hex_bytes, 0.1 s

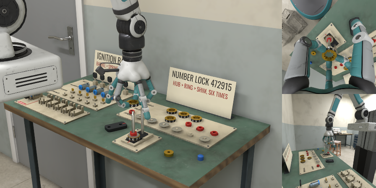R -31 466 1136, 0 100 0, 74 0 68, 34, tips 0 -25 132, 89 -29 145, 15 21 132, -14 20 132, -99 -32 141. Base. Camera 593, -1 35 94, 100 1 0

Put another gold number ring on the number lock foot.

8008038A9800800800E1D800800800800800800800800800800800800800800800800800800
